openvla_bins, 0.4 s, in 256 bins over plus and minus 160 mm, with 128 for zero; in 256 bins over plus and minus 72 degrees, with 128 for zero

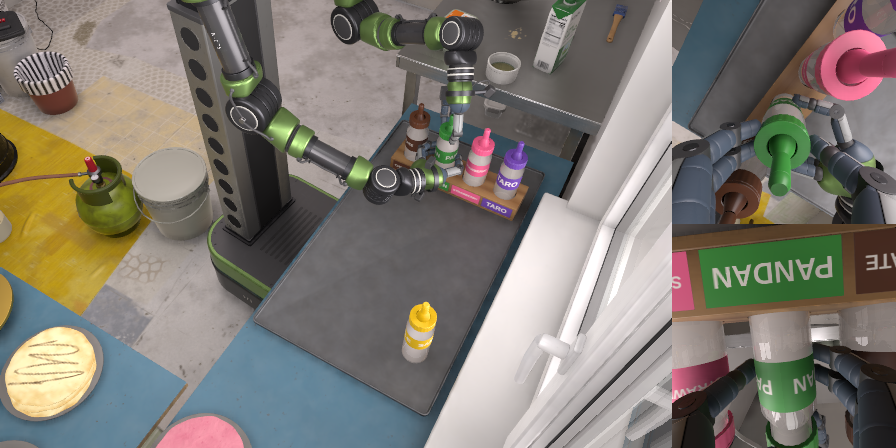R 281 -181 1443, 51 -53 67, -85 -41 33, 48, tips 0 -33 145, 12 33 146, -12 32 147. L 282 -230 1386, 1 60 80, 4 80 -60, 44, tips 0 30 145, 12 -30 146, -12 -31 146. Base. Camera 1137, -1 -61 -79

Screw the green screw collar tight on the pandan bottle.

128 128 128 128 128 128 67 128 128 128 128 128 128 128 128 128 128 128 128 128 167 180 58 128 132 130 128 126 129 128 126 129 128 128 128
